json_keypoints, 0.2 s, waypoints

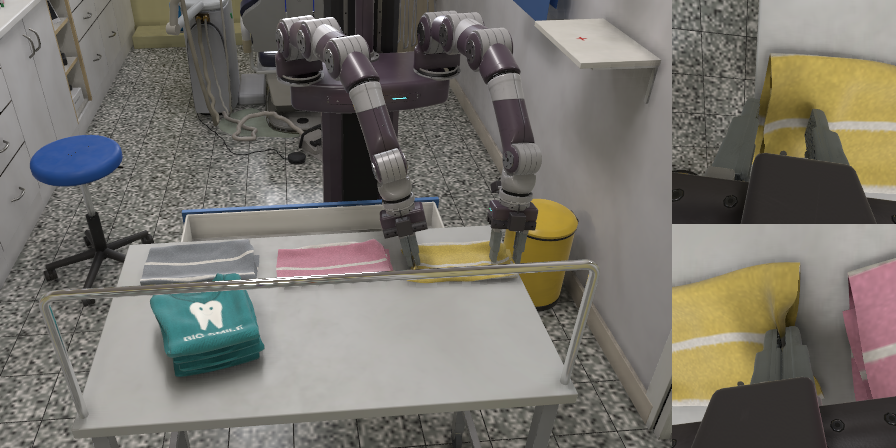R 621 29 818, 22 24 -95, -9 -96 -26, 5. L 641 231 826, 20 -9 -98, -9 -99 7, 42. Base. Camera 1737 -233 1696, -82 7 -57, 9 100 -1
{"right": {"points": [593.9, 0.9, 931.3, 621.9, 41.3, 821.1, 619.7, 17.2, 814.6]}, "left": {"points": [617.6, 241.5, 943.4, 638.7, 200.6, 828.3, 644.3, 261.8, 824.1]}, "base": [0.0, 0.0, 0.000]}

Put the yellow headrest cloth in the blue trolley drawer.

{"right": {"points": [593.4, 0.7, 930.2, 621.6, 38.6, 819.5, 619.9, 19.4, 814.2]}, "left": {"points": [620.1, 241.0, 937.6, 641.1, 200.1, 822.5, 646.7, 261.3, 818.3]}, "base": [-0.9, 0.2, 0.000]}
